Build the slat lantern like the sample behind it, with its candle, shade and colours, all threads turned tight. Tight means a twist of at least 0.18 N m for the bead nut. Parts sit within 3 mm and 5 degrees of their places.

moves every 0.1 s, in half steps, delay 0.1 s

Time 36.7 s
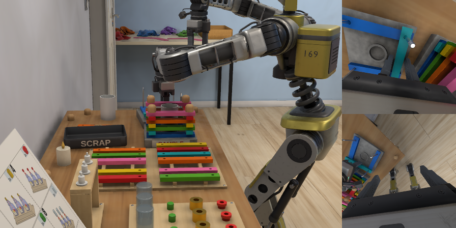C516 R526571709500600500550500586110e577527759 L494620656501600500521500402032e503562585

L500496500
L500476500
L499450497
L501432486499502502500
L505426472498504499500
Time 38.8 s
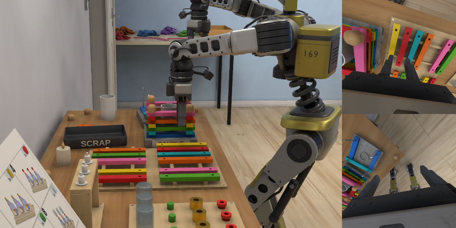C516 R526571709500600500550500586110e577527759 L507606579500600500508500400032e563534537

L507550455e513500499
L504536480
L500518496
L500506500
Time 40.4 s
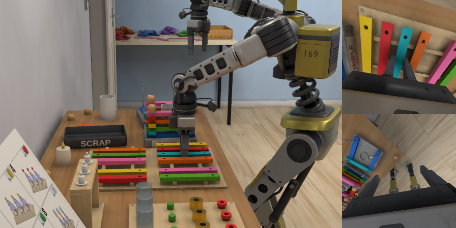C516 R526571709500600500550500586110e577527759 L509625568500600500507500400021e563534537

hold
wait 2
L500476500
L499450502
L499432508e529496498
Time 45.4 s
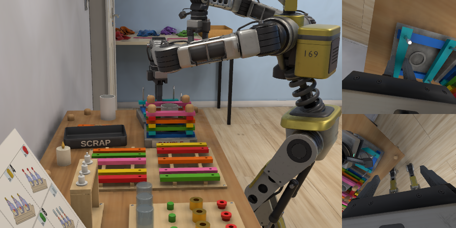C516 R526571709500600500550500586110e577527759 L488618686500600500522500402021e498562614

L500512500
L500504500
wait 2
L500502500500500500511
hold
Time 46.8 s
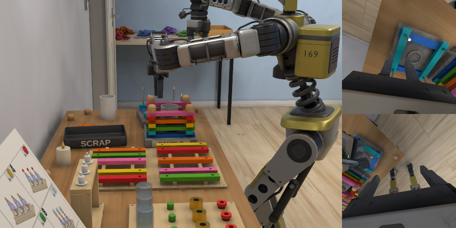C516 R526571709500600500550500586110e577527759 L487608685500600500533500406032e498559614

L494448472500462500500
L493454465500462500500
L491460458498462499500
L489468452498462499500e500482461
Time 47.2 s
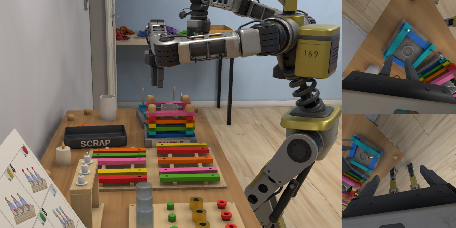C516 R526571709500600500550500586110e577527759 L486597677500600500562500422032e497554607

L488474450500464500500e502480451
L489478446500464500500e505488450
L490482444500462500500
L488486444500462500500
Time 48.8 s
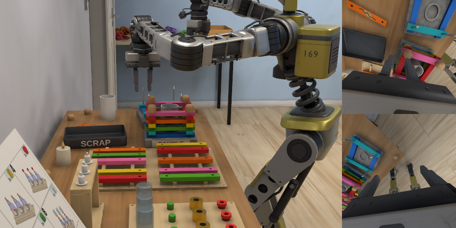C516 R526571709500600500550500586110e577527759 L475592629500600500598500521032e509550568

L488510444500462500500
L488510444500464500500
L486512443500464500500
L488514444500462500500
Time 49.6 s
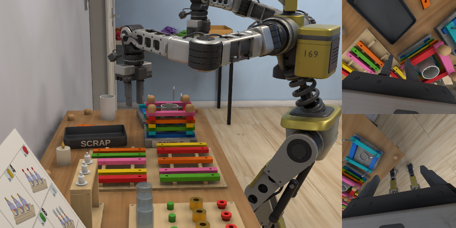C516 R526571709500600500550500586110e577527759 L470598603500600500568500573032e522548554

L490518444500464500500
L489518446499462502500
L487518445499462502500
L487520445500464500500
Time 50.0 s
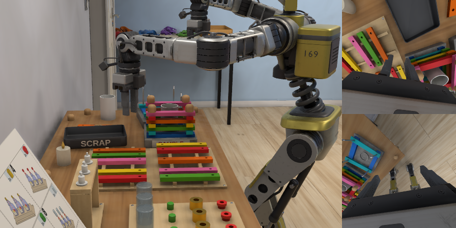C516 R526571709500600500550500586110e577527759 L467602591500600500545500590032e527546550

L489522446500462500500
L489524446500462500500
L489524446500464500500
L488524448500464500500
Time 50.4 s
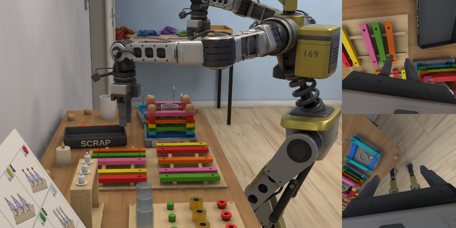C516 R526571709500600500550500586110e577527759 L465606580500600500521500598032e529545548

L488528448500464500500
L489534446499468502500
L490536451499478502500
L493534465500490500500
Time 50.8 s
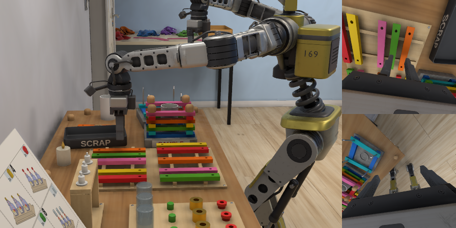C516 R526571709500600500550500586110e577527759 L462613569500600500496500600032e530545547

L497526481
hold
hold
L500500500
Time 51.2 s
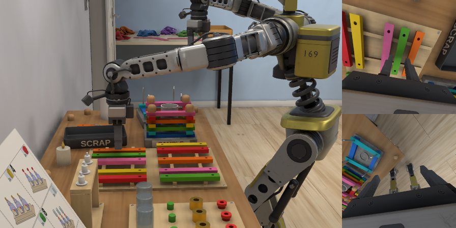C516 R526571709500600500550500586110e577527759 L462617565500600500494500600032e530546548

hold
L500508500
L500524500
L500536500
L500538500
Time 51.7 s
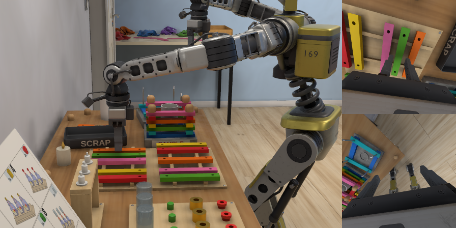C516 R526571709500600500550500586110e577527759 L462620565500600500494500600032e529546548

L500526500
L500510500
L500502500
hold
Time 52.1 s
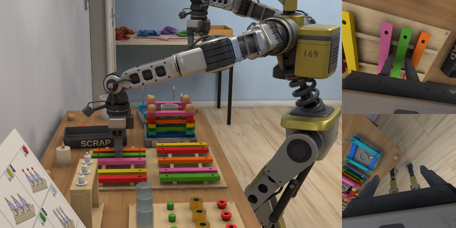C516 R526571709500600500550500586110e577527759 L461625565500600500494500600032e528548549

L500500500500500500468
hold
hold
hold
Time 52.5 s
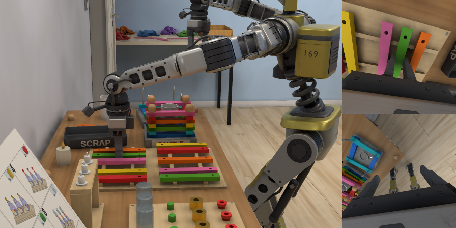C516 R526571709500600500550500586110e577527759 L461625565500600500494500600021e528548549

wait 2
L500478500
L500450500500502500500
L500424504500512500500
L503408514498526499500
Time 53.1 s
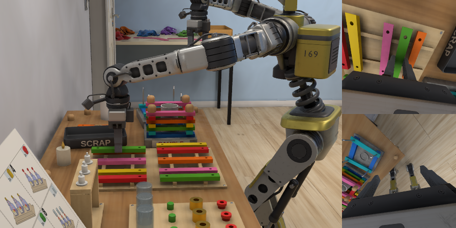C516 R526571709500600500550500586110e577527759 L462616565500600500497500600021e530546547

L505404532498534499500
L507412548500536500500
L508426566500536500500
L509438581501536498500
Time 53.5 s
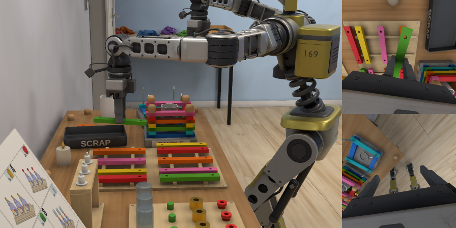C516 R526571709500600500550500586110e577527759 L463598573499600499520501598021e531544547

L511450591501536498500
L513462598500536500500e466506525
Re500496500 L514472600500538500500e462504530
L513480602501538498500e456508536
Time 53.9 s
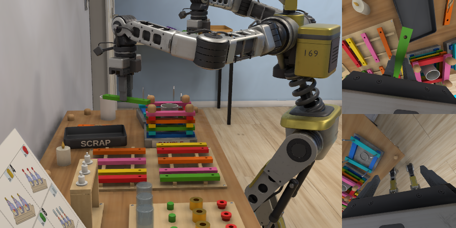C516 R526571709500600500550500587110e576527759 L465588593500600499547501588021e525546551

L512488604501536498500e456510541
L514494605500536500500
L514498605500536500500
L514502605503536499500
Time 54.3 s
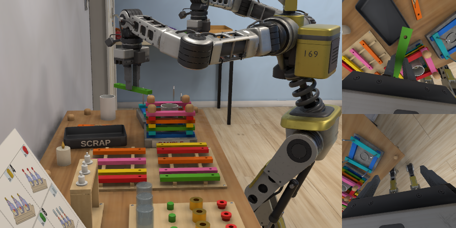C516 R526571709500600500550500586110e577527759 L469586619500600499572501569021e512548564

L514506605503536499500
L513508602500538500500
L513512602500536500500
L513518602502536501500e467504571
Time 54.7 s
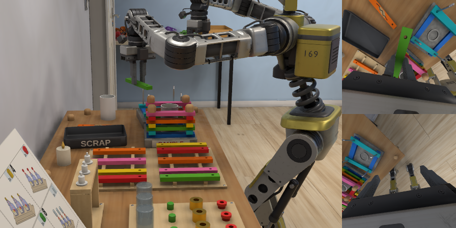C516 R526571709500600500550500586110e577527759 L472587639500600499587500550021e505550575

L513522602502536501500
L513524598500534500500
L513528587500526500500
L511532569502516501500
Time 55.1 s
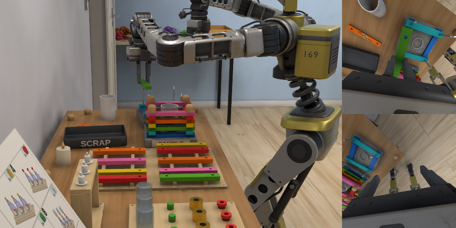C516 R526571709500600500550500586110e577527759 L475592660500600499597500526021e499552592

L505530541
L502524516
L499514502500500500500
hold
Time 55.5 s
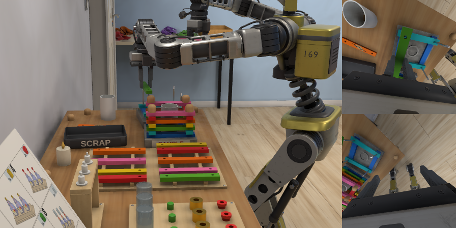C516 R526571709500600500550500587110e577527759 L476598668500600500598500521021e497555600

L500500500
hold
L500500500
L500506500
L501514498
L501516498
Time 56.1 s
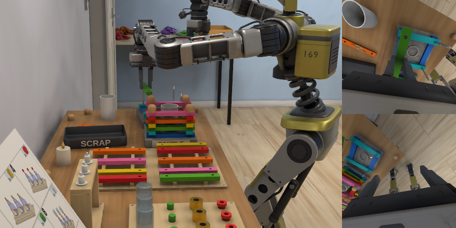C516 R526571709500600500550500586110e577527759 L476598668500600500598500521021e497555600

L500516500
L500516500
L500516500
L500510500
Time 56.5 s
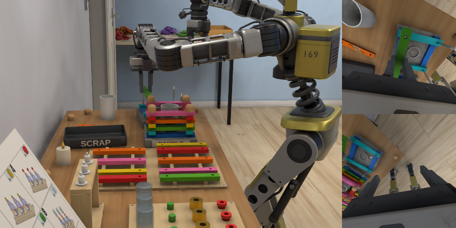C516 R526571709500600500550500586110e577527759 L476602668500600500598500521021e498557600

hold
hold
L500520500
L500540500
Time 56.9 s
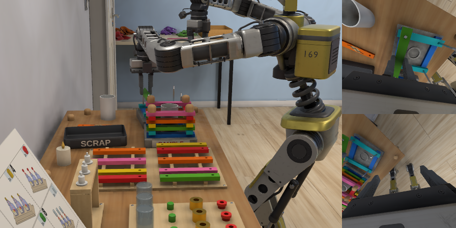C516 R526571709500600500550500586110e577527759 L476604668500600500598500521021e498558600

L500552500
L500550500
L500538500
L500524500500500500500
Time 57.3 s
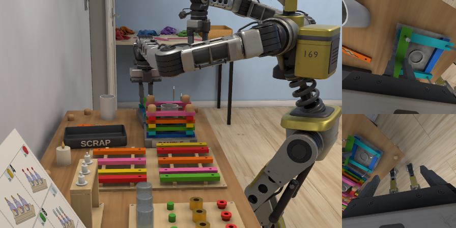C516 R526571709500600500550500586110e577527759 L476613668500600500598500521021e499562600

hold
L500504500
hold
hold
L500504500500500500511
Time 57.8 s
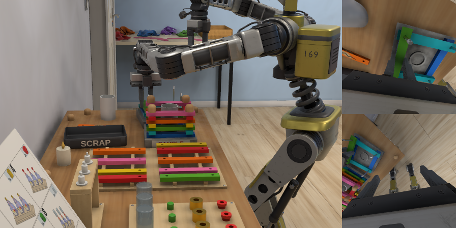C516 R526571709500600500550500586110e577527759 L476616668500600500598500521021e499563600

hold
hold
hold
L500486500
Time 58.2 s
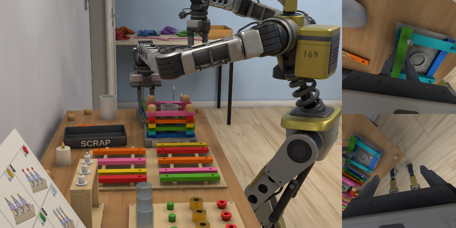C516 R526571709500600500550500586110e577527759 L476617668500600500598500521032e499563600

L500464500500498500500
L500442494500492500500
L504428484500484500500e496462483
L508424469500478500500e498462471
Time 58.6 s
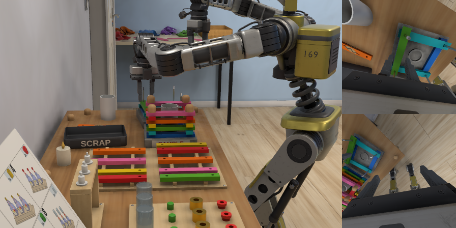C516 R526571709500600500550500587110e577527759 L476605666500600500596500527032e498558598

L514430449500476500500
L518442432500474500500
L522454418498474499500
L524466408499474497500
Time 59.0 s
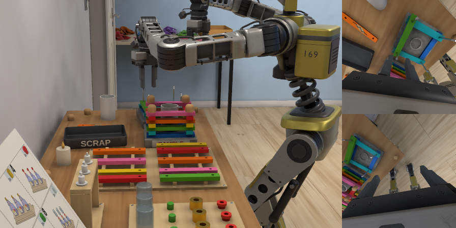C516 R526571709500600500550500586110e577527759 L479593655500600500590500543032e500554589

L524476402501472498500
L525486398500472500500
L527494399498472499500
L527500399498472499500
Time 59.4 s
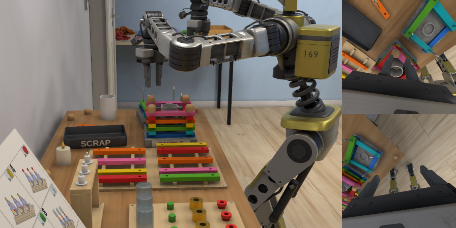C516 R526571709500600500550500586110e577527759 L485588633500600500579500561032e508551570

L525504398500472500500
L525506398500472500500
L525510398498472499500
L527514401499472497500
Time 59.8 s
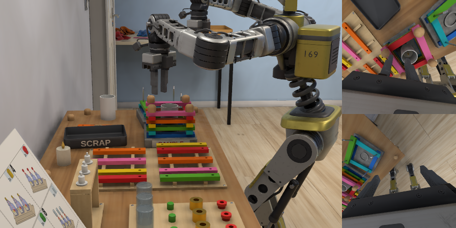C516 R526571709500600500550500586110e577527759 L490589611499600500564500576032e525546551

L527516401501474498500
L525516400500474500500
L527520401500472500500e594474470
L525522400500472500500
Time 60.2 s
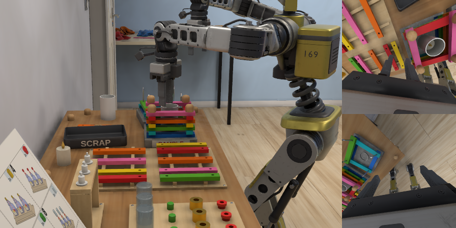C516 R526571709500600500550500586110e577527759 L497594586500600500545500589032e551537539

L525524400500472500500
L527526401498472499500
L524528402497472501500
L524530402497472501500e558492500
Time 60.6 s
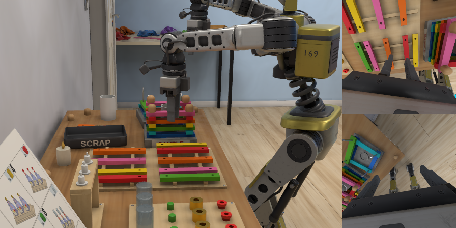C516 R526571709500600500550500586110e577527759 L502599567500600500527500596032e564533537

L526532403500472500500e547498501
L524534406500472500500e540502501
L524536406500472500500e532500502
L523540410500476500500e519504501
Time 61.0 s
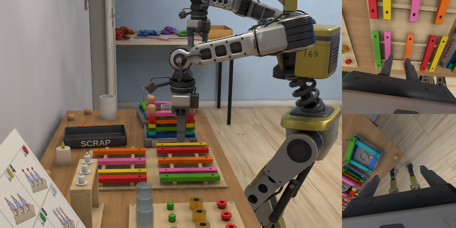C516 R526571709500600500550500586110e577527759 L507606546500600500506500600032e575532537

L521544416498480499500
L516542433497486501500
L510536459
L506524479
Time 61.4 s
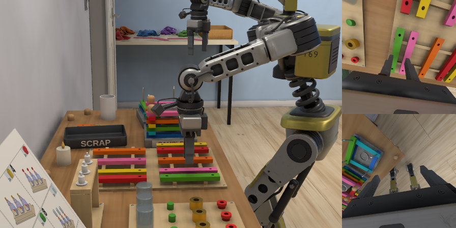C516 R526571709500600500550500586110e577527759 L511615530500600500493500600032e578534537

hold
hold
L499500502
hold
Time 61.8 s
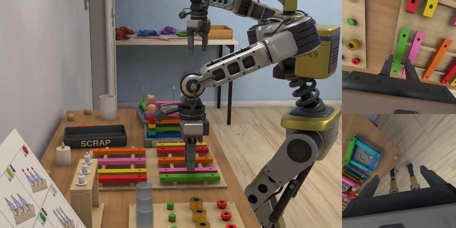C516 R526571709500600500550500586110e577527759 L511617528500600499493501600032e578534537

L500510500
L502524501501500498500
L502534501
L500536500
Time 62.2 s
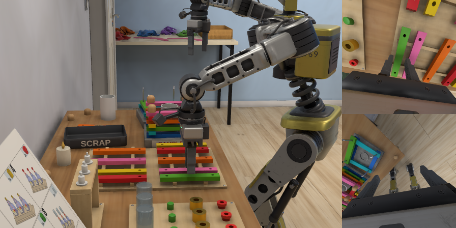C516 R526571709500600500550500586110e577527759 L512622528501600500493500600032e576536536

L500526500
L500512500
hold
L500500500
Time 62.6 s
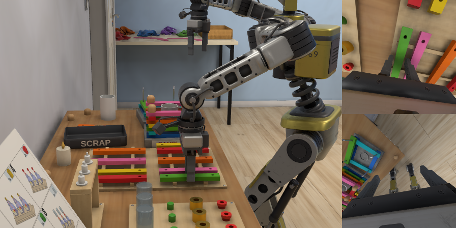C516 R526571709500600500550500586110e577527759 L512625528500600500493500600032e575536536

L500500500500500500468
hold
hold
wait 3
L500476500
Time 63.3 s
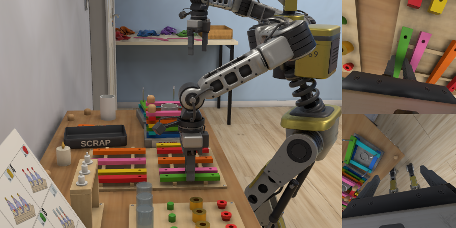C516 R526571709500600500550500586110e577527759 L512625528500600500493500600021e575536536

L499452502500502500500
L501442509500506500500e525490503
L499440519500512500500
L496442542500520500500
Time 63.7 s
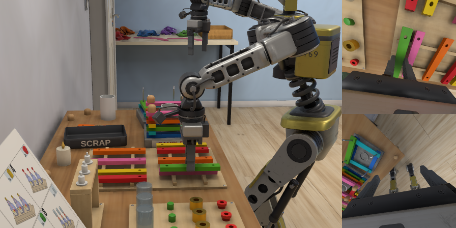C516 R526571709500600500550500586110e577527759 L512615529500600499496501600021e579534537

L496446565500524500500
L497452583500526500500
L496458595503528499500
L494466601503530499500
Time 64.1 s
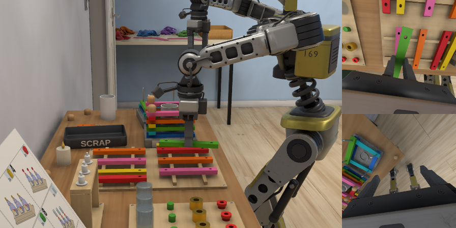C516 R526571709500600500550500586110e577527759 L511604544500600499515501599021e580530538

L494472603500530500500e475504497
L495474604500530500500e467508496
L495476605502530501500e457510496
L495480605503530499500
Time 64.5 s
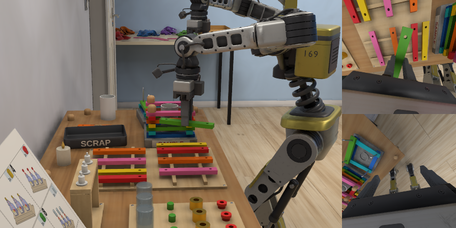C516 R526571709500600500550500586110e577527759 L510597567500600499537501593021e573531537

L495482605501530498500
L494486607501530498500
L494488607502530501500
L496488608502530501500
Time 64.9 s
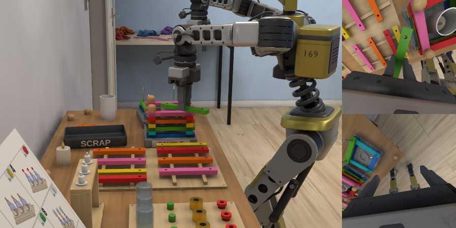C516 R526571709500600500550500586110e577527759 L509594587500600499555500584021e560533537

L497488606500528500500
L494490607501528498500
L494494607501530498500
L494494607502530501500
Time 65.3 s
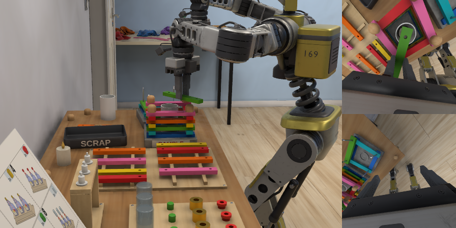C516 R526571709500600500550500586110e577527759 L508591614501600499574500567021e528545549

L494494607502530501500e397540590
L495496610500530500500e406530602
L495498610500530500500
L496502608502530501500
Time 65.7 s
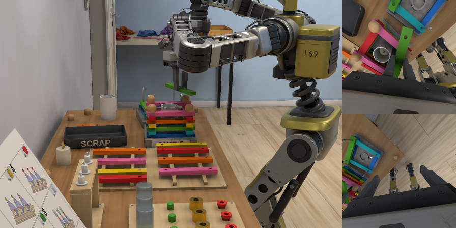C516 R526571709500600500550500586110e577527759 L507590634500600499586500551021e512551565

L496504608502530501500e448510604
L496506608502530501500e459498604
L495510605502528501500e469496604
L496518591500520500500
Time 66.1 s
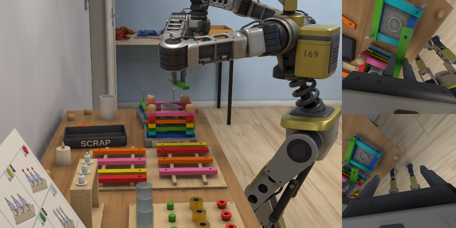C516 R526571709500600500550500586110e577527759 L506591658500600499595500531021e500553589

L497524572500510500500
L498528542
L500526517
L499516502
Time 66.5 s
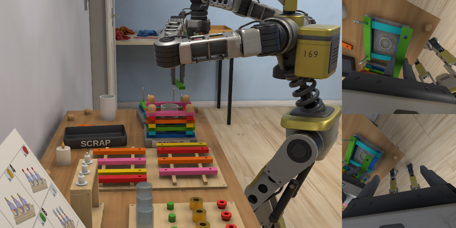C516 R526571709500600500550500586110e577527759 L505597674500600499598500521021e497556604

hold
hold
hold
L502508501
L502514501
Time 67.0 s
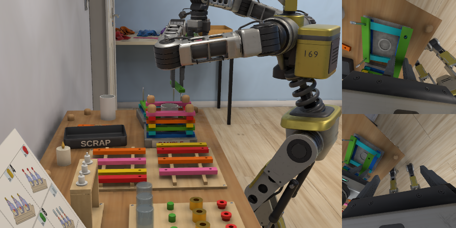C516 R526571709500600500550500586110e577527759 L505598674500600500598500521021e497556604

L500518500
L500516500
L500516500
L500516500
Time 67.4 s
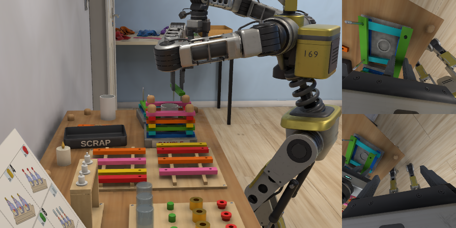C516 R526571709500600500550500586110e577527759 L505601674500600499598500521021e497558604

hold
hold
hold
L500520500
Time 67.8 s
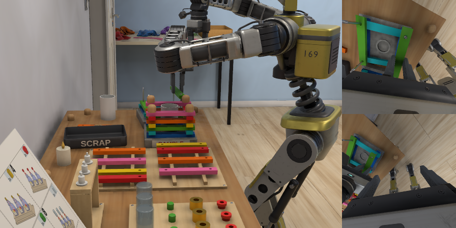C516 R526571709500600500550500586110e577527759 L505603674500600499598500521021e498559604

L500542500
L501552498
L500550500502502501500
L500538500
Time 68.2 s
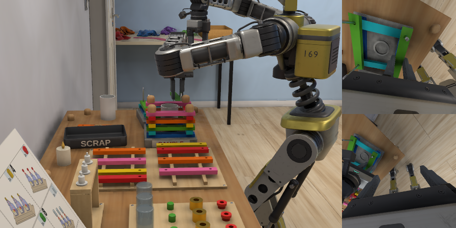C516 R526571709500600500550500586110e577527759 L506611674501600499598500521021e498562603

L500524500
L500510500
hold
hold
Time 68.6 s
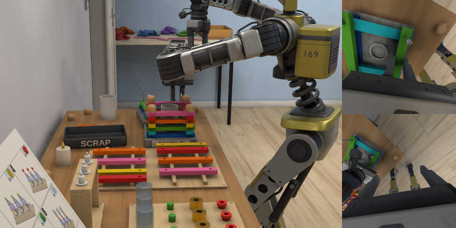C516 R526571709500600500550500586110e577527759 L506616674500600500598500521021e499565602

L500502500500500500511
hold
hold
hold
L500486500
